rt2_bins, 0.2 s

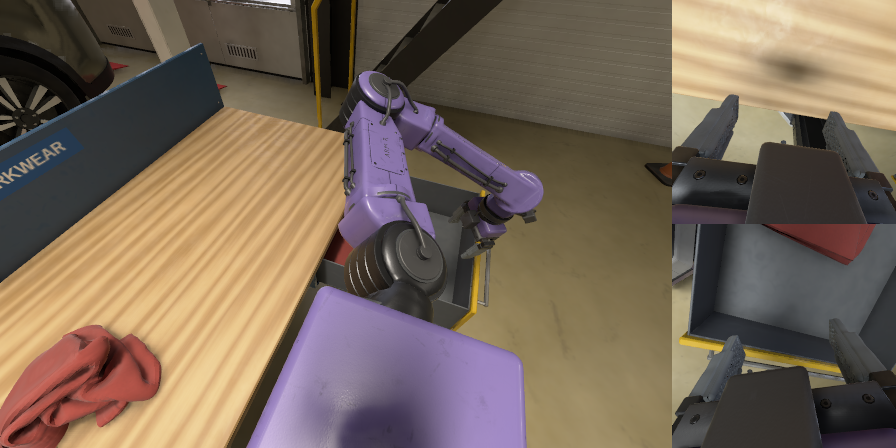R -83 -579 893, 18 -11 -98, 47 -86 18, 94. L 359 260 983, 0 0 -100, 0 -100 0, 94. Base. Head -69 52. Camera 78 -70 1474, 22 -58 -78, -93 -36 0

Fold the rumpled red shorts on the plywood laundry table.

0 148 125 127 134 135 106 0 128 128 128 128 128 128 0 128 128 128 128 128
